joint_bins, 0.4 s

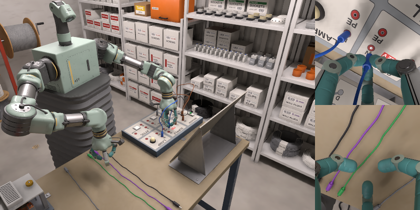R joints 91 50 -114 121 -125 79 -28, 410 -232 74, 2 4 -100, -19 -98 -5, 35, tips 0 -26 133, 22 13 133, -22 13 133. L joints 59 32 -60 96 -152 109 155, 552 139 92, 16 -17 -97, -70 68 -24, 7, tips 0 12 146, 10 -6 146, -10 -5 146. Torso joints 448. Base. Camera 1012 -833 841, -41 76 -50, 88 47 -1

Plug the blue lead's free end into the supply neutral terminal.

122 125 126 123 125 129 135 63 128 128 128 128 128 128 128 128 128 128 128 128 128 128 128 128 16 128 128 128 128 128 128 128 128 128 128 128 128 128
